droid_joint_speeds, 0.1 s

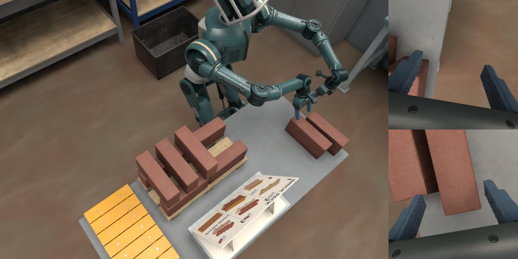R joints 86 -4 -102 69 -116 76 92, 546 69 184, 42 -8 -90, -20 -98 0, 78. L joints 82 31 -91 63 -89 93 -159, 541 238 180, -21 4 -98, 20 98 0, 78. Torso joints 392. Base. Camera 641 -1033 1536, -30 41 -86, 76 65 4

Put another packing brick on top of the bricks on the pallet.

[-0.22, -0.06, -0.11, -0.32, -0.12, -0.24, -0.11, 0.33, 0.00, 0.01, 0.00, 0.01, 0.00, 0.00, 0.00, 0.29, 0.001, 0.000, 0.000, 0.00]
